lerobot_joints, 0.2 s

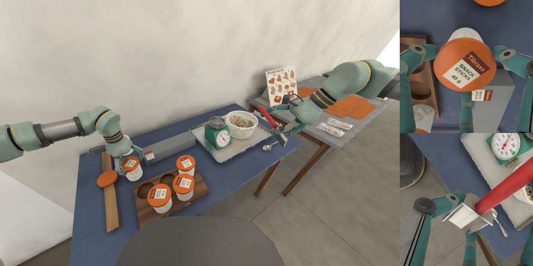R joints 125 61 -119 100 -80 79 -140, 504 -290 1046, 18 43 -89, 86 -50 -7, 89, tips 0 -11 147, 68 41 144, -54 42 145. L joints 93 56 -101 103 -120 98 79, 483 322 876, 0 0 -100, 47 89 0, 80, tips 0 47 147, 42 -25 147, -42 -24 147. Torso joints 325. Base. Head 0 40. Camera 111 0 1369, 76 0 -65, 0 -100 0
{"right_j1.pos": 125.0, "right_j2.pos": 61.2, "right_j3.pos": -119.1, "right_j4.pos": 99.8, "right_j5.pos": -80.1, "right_j6.pos": 78.7, "right_j7.pos": -140.1, "right_grip.pos": 63, "right_thumb_x.pos": 0.0, "right_thumb_y.pos": -10.7, "right_thumb_z.pos": 147.1, "right_index_x.pos": 67.8, "right_index_y.pos": 40.7, "right_index_z.pos": 144.3, "right_middle_x.pos": -53.7, "right_middle_y.pos": 41.6, "right_middle_z.pos": 145.2, "left_j1.pos": 93.1, "left_j2.pos": 55.9, "left_j3.pos": -100.8, "left_j4.pos": 103.0, "left_j5.pos": -120.1, "left_j6.pos": 97.9, "left_j7.pos": 79.4, "left_grip.pos": 56, "left_thumb_x.pos": 0.0, "left_thumb_y.pos": 46.5, "left_thumb_z.pos": 147.1, "left_index_x.pos": 42.2, "left_index_y.pos": -24.5, "left_index_z.pos": 147.1, "left_middle_x.pos": -42.0, "left_middle_y.pos": -24.3, "left_middle_z.pos": 147.2, "t1.pos": 324.5, "forward.pos": 0.0, "left.pos": 0.0, "turn_left.pos": 0.0, "pan.pos": 0.0, "tilt.pos": 40.1}

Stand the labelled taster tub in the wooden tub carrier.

{"right_j1.pos": 125.1, "right_j2.pos": 61.2, "right_j3.pos": -119.1, "right_j4.pos": 99.8, "right_j5.pos": -80.1, "right_j6.pos": 78.7, "right_j7.pos": -140.1, "right_grip.pos": 52, "right_thumb_x.pos": 0.0, "right_thumb_y.pos": 11.7, "right_thumb_z.pos": 133.4, "right_index_x.pos": 65.9, "right_index_y.pos": 30.9, "right_index_z.pos": 146.2, "right_middle_x.pos": -48.4, "right_middle_y.pos": 20.5, "right_middle_z.pos": 146.8, "left_j1.pos": 93.1, "left_j2.pos": 55.9, "left_j3.pos": -100.8, "left_j4.pos": 103.0, "left_j5.pos": -120.1, "left_j6.pos": 97.9, "left_j7.pos": 79.3, "left_grip.pos": 45, "left_thumb_x.pos": 0.0, "left_thumb_y.pos": 36.5, "left_thumb_z.pos": 145.1, "left_index_x.pos": 27.2, "left_index_y.pos": -16.5, "left_index_z.pos": 144.1, "left_middle_x.pos": -28.0, "left_middle_y.pos": -16.3, "left_middle_z.pos": 144.3, "t1.pos": 324.5, "forward.pos": 0.0, "left.pos": -0.1, "turn_left.pos": 0.0, "pan.pos": 0.1, "tilt.pos": 40.1}
